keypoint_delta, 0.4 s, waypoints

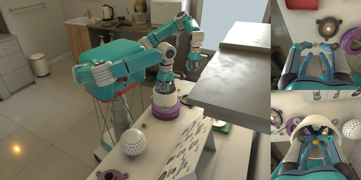R 116 540 797, 0 100 0, -99 0 -15, 12, tips 0 -11 122, 11 0 122, 0 14 123, -14 0 124. L 338 587 1102, 0 100 -1, 15 -1 -99, 29, tips 0 21 123, 21 0 123, 0 -21 123, -21 0 123. Base. Camera 783, -3 55 84, 100 6 0

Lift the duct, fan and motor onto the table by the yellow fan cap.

R490572448490500497511500501t500510495i484501491m498479489r521502489 L500500500499500505501500496t500500500i500500500m500500500r501500500 B501500500
